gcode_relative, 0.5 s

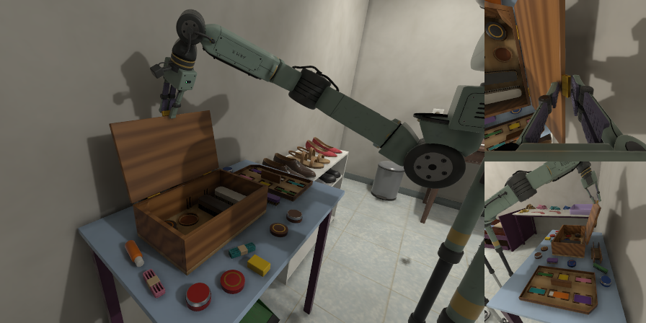R 890 286 344, 47 2 -88, 88 2 47, 22. Base. Camera 263 700 456, 58 -73 -36, -77 -63 3

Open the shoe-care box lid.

G91 G1 X-5.9 Y0.1 Z15.2 A0.0 B0.3 C0.1 S28.1
